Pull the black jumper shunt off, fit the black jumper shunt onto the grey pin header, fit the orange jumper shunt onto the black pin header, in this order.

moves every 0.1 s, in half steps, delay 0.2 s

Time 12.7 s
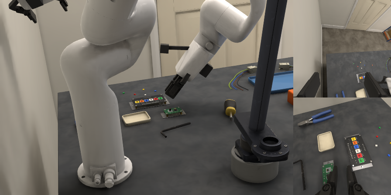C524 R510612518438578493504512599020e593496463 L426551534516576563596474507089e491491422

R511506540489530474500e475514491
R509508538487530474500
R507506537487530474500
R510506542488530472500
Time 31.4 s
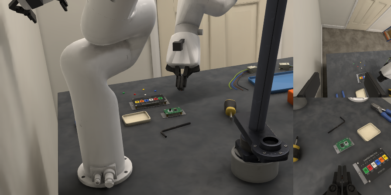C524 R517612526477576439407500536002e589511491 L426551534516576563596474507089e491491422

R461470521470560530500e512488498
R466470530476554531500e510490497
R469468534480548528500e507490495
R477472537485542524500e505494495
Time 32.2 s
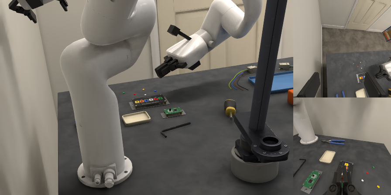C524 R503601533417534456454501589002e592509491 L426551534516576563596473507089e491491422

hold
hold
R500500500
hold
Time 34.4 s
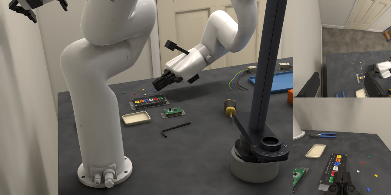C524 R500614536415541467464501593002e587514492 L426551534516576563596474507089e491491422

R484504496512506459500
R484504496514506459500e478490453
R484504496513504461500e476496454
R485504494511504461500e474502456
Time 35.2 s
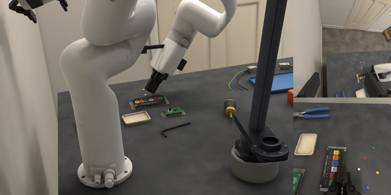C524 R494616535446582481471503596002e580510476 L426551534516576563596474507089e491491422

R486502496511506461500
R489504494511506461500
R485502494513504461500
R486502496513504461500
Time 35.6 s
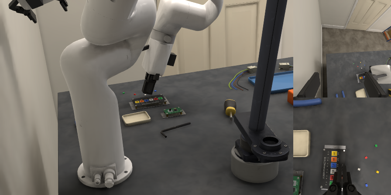C524 R492616534469594489475503597002e574513469 L426551534516576563596474507089e491491422

R488504496511504465500
R492506497508504469500
R494512499505502478500
R496514497504500488500
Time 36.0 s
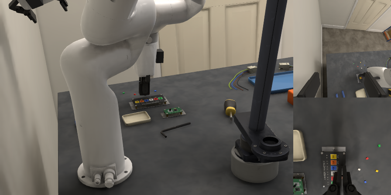C524 R489617533493600498478500598002e568521465 L426551534516576563596474507089e491491422

R498514502
R500512500
hold
R500502500500500502510
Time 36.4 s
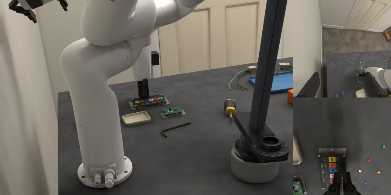C524 R488619533500600500479500598002e565526465 L426551534516576563596474507089e491491422

R500502500500500500506
hold
hold
hold
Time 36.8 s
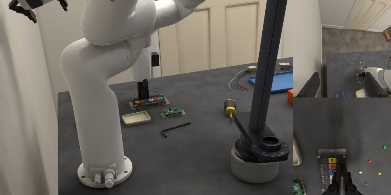C524 R488620533500600501479500598008e565527465 L426551534516576563596474507089e491491422

hold
R502494498498502500500
R506486499498504500508
R514482504500514500500e504488488
R521482507502524500500
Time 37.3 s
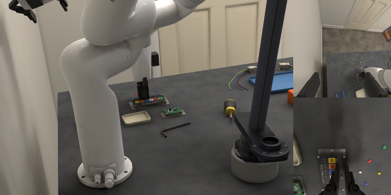C524 R488620533500600500479500598012e565527466 L426551534516576563596474507089e491491422

R531492506500534500500
R535494509500544500500
R525498506500568500500
R508500501500592500500e493508481
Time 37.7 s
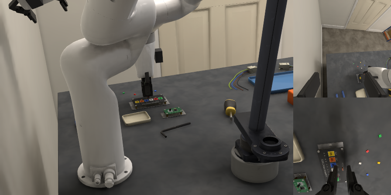C524 R492617534500600500493500600020e566524463 L426551534516576563596473507089e491491422

R500502498500606500500e489518480
R500500502500610500500e488518482
R500498502500610500500e492514487
R498500498500608500500e492516487
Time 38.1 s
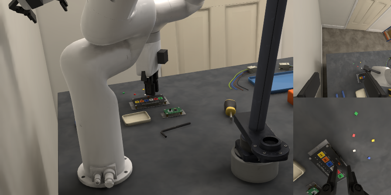C524 R495617534500600500548500588020e565524460 L426551534516576563596473507089e491491422

R500500498500610500500e492516487
R500500502500610500500e492516487
R500500500500610500500e491516489
R500502500500610500500e491518489
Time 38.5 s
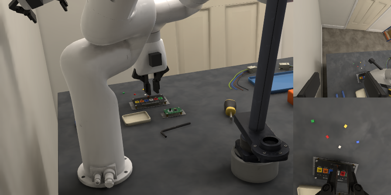C524 R495616534500600500595500530020e564527457 L426551534516576563596474507089e491491422

R500500500500610500500e493516489
R502500500500610500500e493516491
R500500500500610500500e493516491
R498500498500606500500e493516491
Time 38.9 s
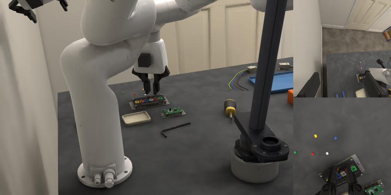C524 R495617534500600500590500456020e562530455 L426551534516576563596474507089e491491422

R500502500500594500500e495514495
R500498502500574500500e496510497
R500500500498542500500
hold
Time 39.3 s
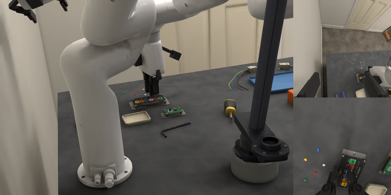C524 R495616534500600500539500408020e561533453 L426551534516576563596474507089e491491422

R500500500500502500500
hold
hold
hold
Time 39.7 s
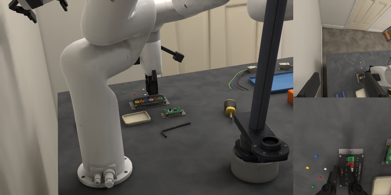C524 R495616534500600500521500402020e561533453 L426551534516576563596474507089e491491422

R502510502500500500492
R504518503
R504522501
R502516500
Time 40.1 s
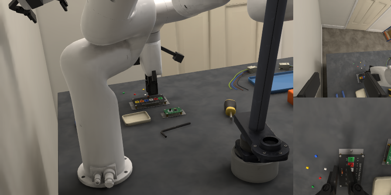C524 R495617535500600500521500402018e561534453 L426551534516576563596474507089e491491422

R500508500
hold
R502504500500500500488
hold
hold
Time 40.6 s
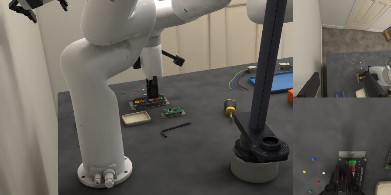C524 R496620535500600500521500402012e560535453 L426551534516576563596474507089e491491422

hold
hold
hold
hold
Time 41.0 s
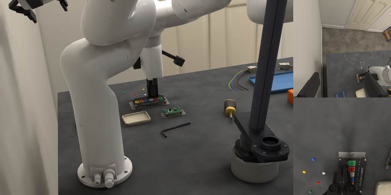C524 R496620535500600500521500402002e560535453 L426551534516576563596474507089e491491422

hold
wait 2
R500488500
R500476500500494500500
R498476502500460500500
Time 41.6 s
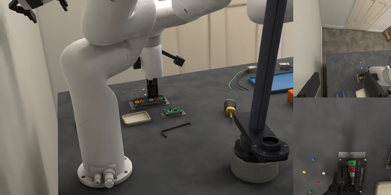C524 R496620535500600500521500402002e560535453 L426551534516576563596474507089e491491422

R498490500500420500500e505488507
R500500498500396500500e503490506
R500498500500392500500e505486507
R502498502500392500500e507486511
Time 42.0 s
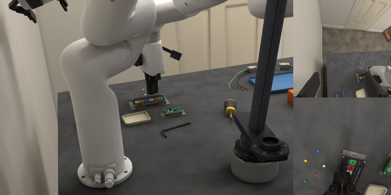C524 R496617534500600500553500415002e561532454 L426551534516576563596474507089e491491422

R500500500500392500500e507486511
R498500498500392500500e507484509
R500500500500392500500e507484511
R502500502500392500500e508484513
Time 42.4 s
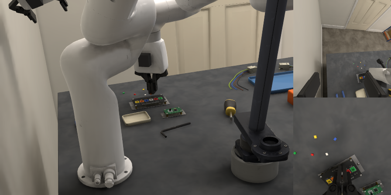C524 R496616534500600500597500474002e562530455 L426551534516576563596474507089e491491422

R500500500500392500500e509484511
R498500498500392500500e509486511
R500500500500392500500e508484513
R500498500500392500500e510484514
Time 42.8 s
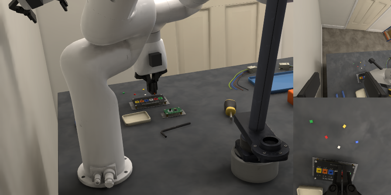C524 R496617534500600500588500547002e564527458 L426551534516576563596474507089e491491422

R502500500502398502500e511482512
R502498500502428516500e518468502
R504498503504462531500
R507500505503482539500
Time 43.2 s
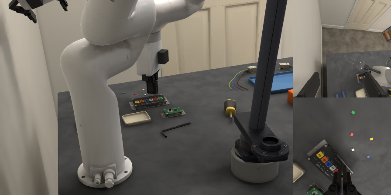C524 R496616534499600500536500593002e566523460 L426551534516576563596474507089e491491422

R506498501502486541500
R506498501503488539500
R508498503503488539500
R508498503503488539500
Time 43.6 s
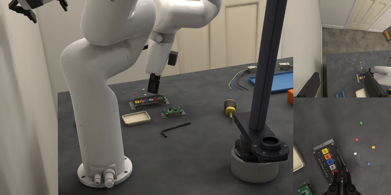C524 R497616535474597500521506598002e572514461 L426551534516576563596473507089e491491422

R508498503502488541500
R506496501502488541500e530480532
R506498499502486541500e524486532
R508498501502486541500
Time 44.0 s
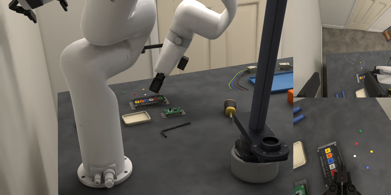C524 R498616535449586498511509599002e579507466 L426551534516576563596474507089e491491422

R507496505503484539500
R506496503503484539500
R506494501502484541500
R508496501500486540500
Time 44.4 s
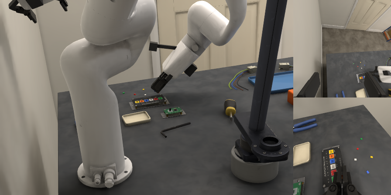C524 R499615536429570494499508600002e583505473 L426551534516576563596474507089e491491422

R510496503500486540500
R510496501500486540500
R510494501502486541500
R510496501501488535500
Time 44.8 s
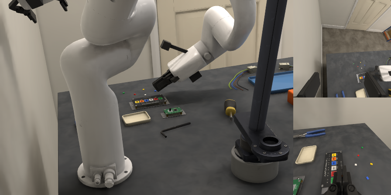C524 R501614536413548487488505599002e585507480 L426551534516576563596474507089e491491422

R508498499500490526500
R502498498500494516500
hold
R500502500500498502500
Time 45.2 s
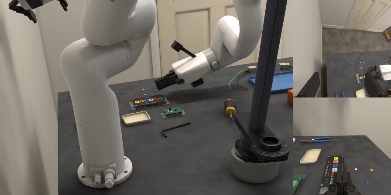C524 R502613536406529481480500598002e586511487 L426551534516576563596474507089e491491422

hold
hold
hold
R490506499
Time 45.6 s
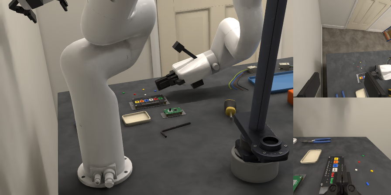C524 R502613536406527480479500598002e586512489 L426551534516576563596474507089e491491422

R480514495e484514496
R477520493
R485518494
R494512501
R496510497
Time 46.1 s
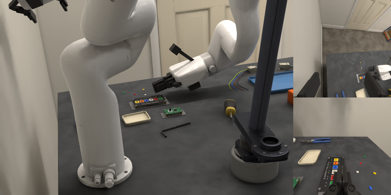C524 R499616535406528480479500598002e583514488 L426551534516576563596474507089e491491422

hold
R500504500
hold
hold
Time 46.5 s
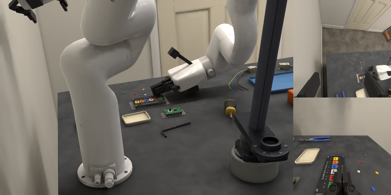C524 R498618535406527480479500598002e582516489 L426551534516576563596474507089e491491422

hold
R500500500500500500510
R500500500500500500506
hold
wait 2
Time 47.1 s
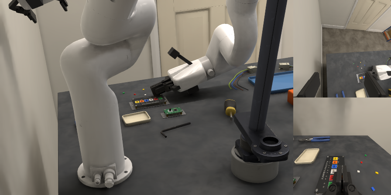C524 R498618535406527480479500598007e582516489 L426551534516576563596474507089e491491422

hold
R500496500
R500492500500500498500
R498488500501500492500
R498488500504500482500
